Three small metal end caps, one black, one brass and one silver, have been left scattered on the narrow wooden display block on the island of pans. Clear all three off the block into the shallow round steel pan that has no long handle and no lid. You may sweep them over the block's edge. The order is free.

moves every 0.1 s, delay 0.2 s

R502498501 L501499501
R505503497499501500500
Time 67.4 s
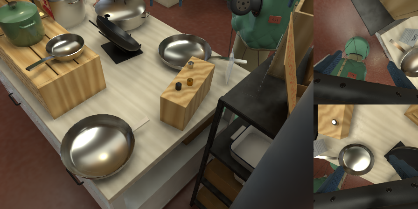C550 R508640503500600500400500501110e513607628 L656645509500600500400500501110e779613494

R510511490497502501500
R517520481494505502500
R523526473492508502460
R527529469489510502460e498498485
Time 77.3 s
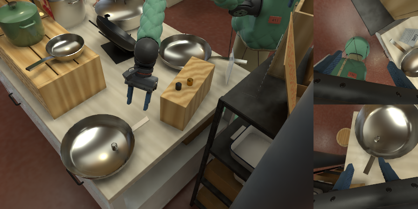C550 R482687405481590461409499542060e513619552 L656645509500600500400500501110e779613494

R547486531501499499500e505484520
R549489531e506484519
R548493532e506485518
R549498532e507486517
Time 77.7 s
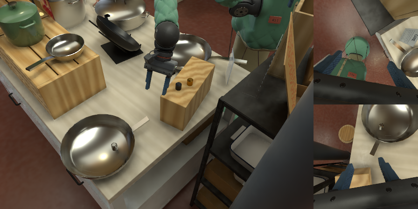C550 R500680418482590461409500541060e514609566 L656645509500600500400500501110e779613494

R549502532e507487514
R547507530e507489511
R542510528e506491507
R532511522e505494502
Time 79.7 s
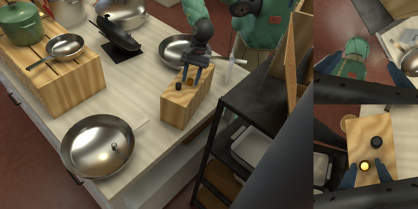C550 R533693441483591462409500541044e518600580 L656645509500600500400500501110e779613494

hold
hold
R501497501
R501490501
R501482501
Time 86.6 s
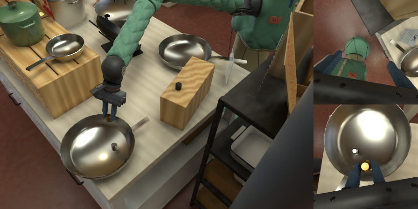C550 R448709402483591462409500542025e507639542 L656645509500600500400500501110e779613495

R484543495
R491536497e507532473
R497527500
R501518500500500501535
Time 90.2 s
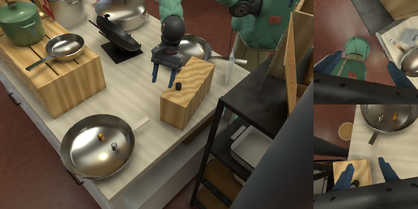C550 R506682428482590461409500542060e512609574 L656645509500600500400500501110e779613494

R528504512e505495497
R515502507
hold
hold
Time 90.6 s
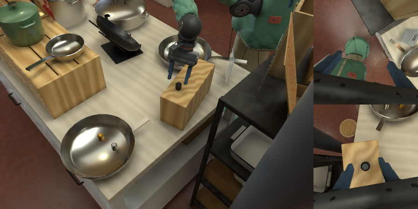C550 R520684434482590461409500542060e515604578 L656645509500600500400500501110e779613494

hold
hold
hold
hold
R503497502
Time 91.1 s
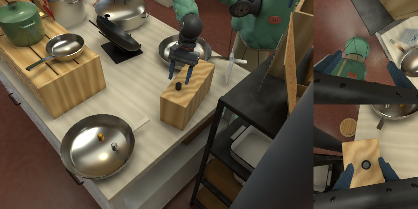C550 R521684434482591462409500542060e515604579 L656645509500600500400500501110e779613494

hold
hold
R501498501
hold
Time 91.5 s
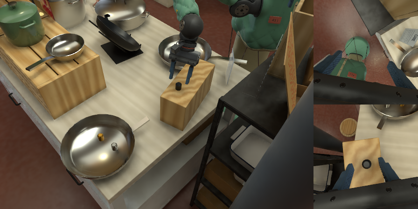C550 R521684434482591462409500542060e515603579 L656645509500600500400500501110e779613494

R501504501
R501514500
R500521500500500500484
R500520501
R501514501
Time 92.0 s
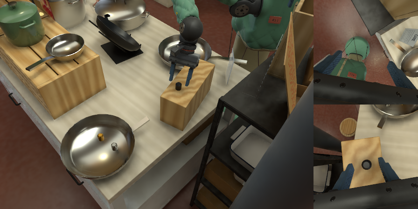C550 R521688434483591462409500542060e515604578 L656645509500600500400500501110e779613494

hold
hold
R501497502
R501498502500500500460
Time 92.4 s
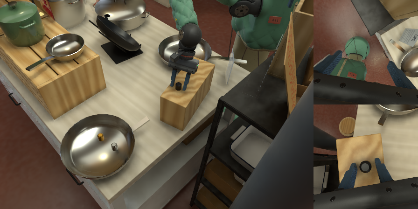C550 R521694434483591462409500542044e514606576 L656645509500600500400500501110e779613494

R501498501500500500460
R501498501500500500474
hold
R501494502
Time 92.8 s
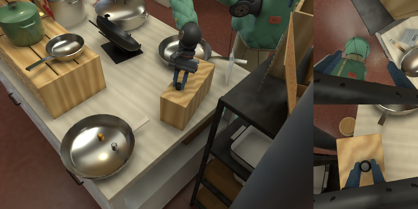C550 R521693434483591462409500542025e514606576 L656645509500600500400500501110e779613494

R501487501e503498494
R501478501e504496496
R502473501e504496497
R502473502e503497497
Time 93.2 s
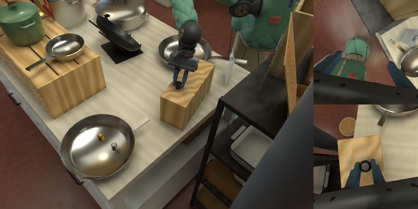C550 R521691434483591462409500542025e514605577 L656645509500600500400500501110e779613494

R501478502
R501485501
hold
hold
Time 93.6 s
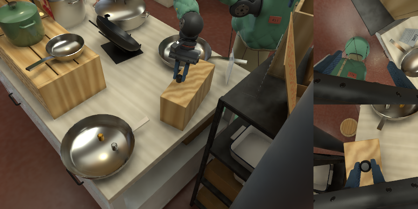C550 R521682434483591462409500542025e515603579 L656645509500600500400500501110e779613494

hold
hold
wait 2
R501498502
hold
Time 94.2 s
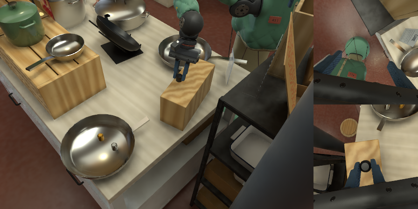C550 R521681434483591462409500542025e515603579 L656645509500600500400500501110e779613494

hold
R501498501
hold
R499498501
R488498497
R475499492
R462503486
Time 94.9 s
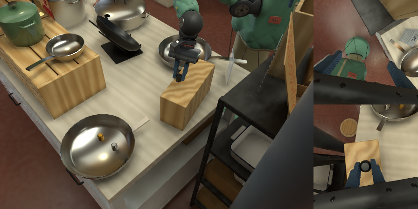C550 R520681434483591462409500542025e515603579 L656645509500600500400500501110e779613494

R453506482e490520476
R449508480e491521474
R449510481499500501500e491522472
R449514481e491525470
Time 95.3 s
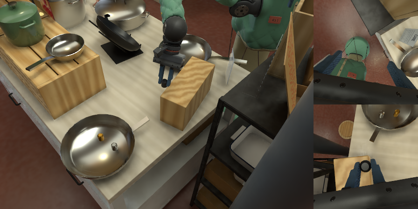C550 R504683427483591462409501542025e511609575 L656645509500600500400500501110e779613494

R451516482e493525469
R451520482
R451524482
R454528483
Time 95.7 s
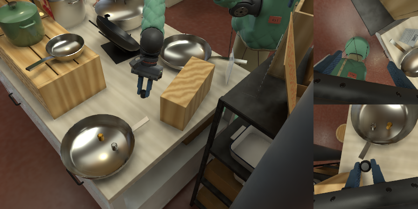C550 R483690418483591462409500541025e508618566 L656645509500600500400500501110e779613494

R456532484
R460534485
R464537486
R469542489e501534463
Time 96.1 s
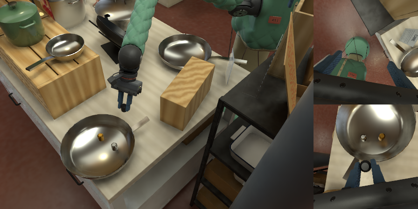C550 R463703410483591462409500542025e505629555 L656645509500600500400500501110e779613494

R474547491e502535464
R482546493e502533469
R489541496
R496532499
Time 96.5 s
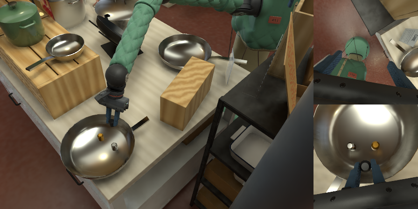C550 R451722405483591462409500541025e505641544 L656645509500600500400500501110e779613494

R499522501500500501535
R502510502
hold
hold
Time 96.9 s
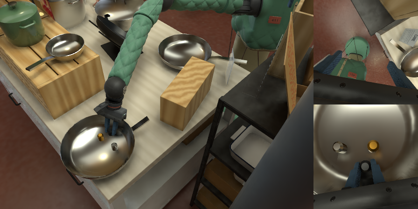C550 R448735404482591462409500542034e504649540 L656645509500600500400500501110e779613494

hold
hold
R501486501
R501472502
R502456502
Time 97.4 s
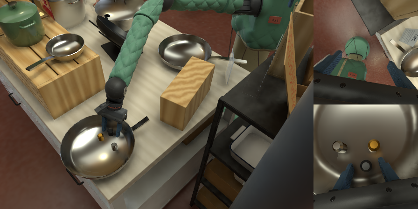C550 R448735404482591462409500541060e504649539 L656645509500600500400500501110e779613494

R503449503
R505444505e507486498
R508445509e506484502
R514451515e503482510
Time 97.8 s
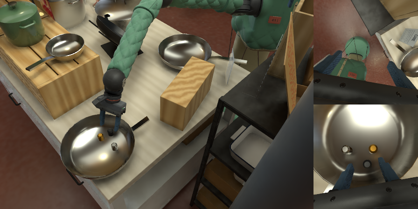C550 R448721404482591462409500541060e505644542 L656645509500600500400500501110e779613494

R518458520e501482516
R518472521e499488515
R515482517e499494510
R509492510500500499500e501499501
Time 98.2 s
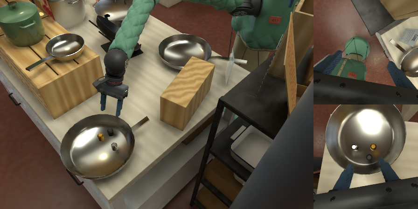C550 R453702409482590461409500541060e505634550 L656645509500600500400500501110e779613494

R504496504
hold
R502498501
hold
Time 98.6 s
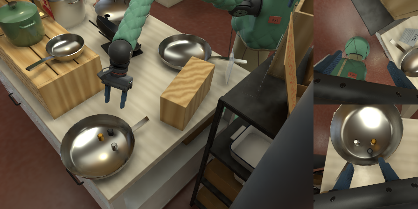C550 R456697413483591461409500542060e504631556 L656645509500600500400500501110e779613494

hold
hold
hold
hold
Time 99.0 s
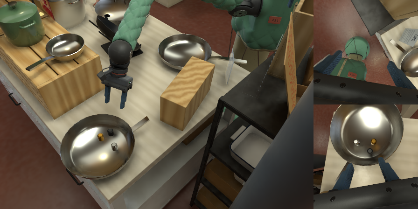C550 R456698413483591461409500542060e504631556 L656645509500600500400500501110e779613494

hold
hold
hold
hold
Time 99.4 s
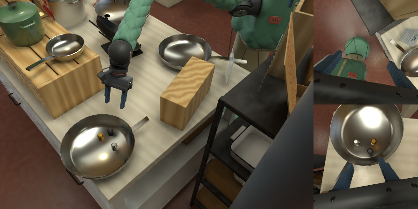C550 R456698413483591462409500541060e504631556 L656645509500600500400500501110e779613494

hold
hold
hold
hold
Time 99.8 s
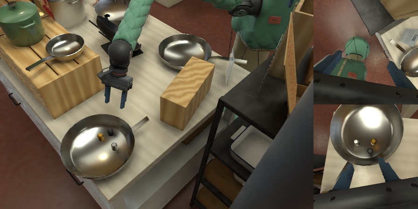C550 R456698413483591461409500541060e504631556 L656645509500600500400500501110e779613494

done
